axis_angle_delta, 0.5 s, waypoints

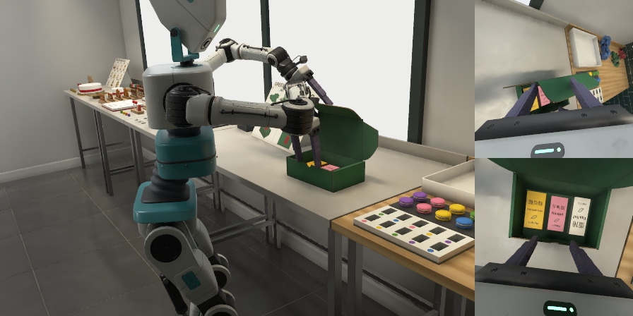R 460 -2 86, 16 9 -98, 47 -88 0, 84. L 546 118 238, 54 -37 -75, 33 -73 60, 84. Base. Camera 74 -1456 582, 9 95 -30, 99 -11 -6

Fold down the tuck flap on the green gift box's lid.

right position: 0.0 -0.1 -0.9; rotation: -0.66 0.75 -0.06 0.8; gripper: 8.4
left position: -0.5 -0.2 -3.1; rotation: 0.76 0.07 -0.64 11.9; gripper: 8.4
base: 0.0 0.0 0.0
